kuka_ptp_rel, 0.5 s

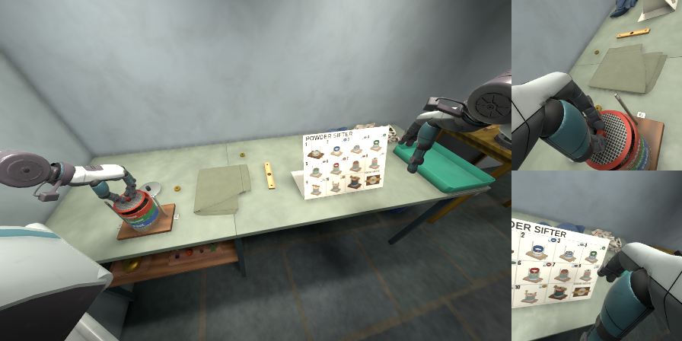R joints 86 49 -51 110 -128 90 -132, 751 -226 340, 0 0 -100, 100 0 0, 119, tips 21 -14 152, 30 130 154, 6 130 155. L joints 88 127 -96 127 97 -27 -15, 320 607 180, 1 0 -100, -99 15 -1, 4, tips 21 -43 153, 30 -70 155, 6 -66 153. Torso joints 500. Base. Head 25 45. Camera 177 34 671, 65 30 -70, 42 -91 0

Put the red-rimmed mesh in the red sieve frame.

L: PTP_REL {A1 -0.85, A2 -1.60, A3 -2.18, A4 -0.52, A5 -3.07, A6 3.25, A7 1.85}
L: GRIP(0.0)
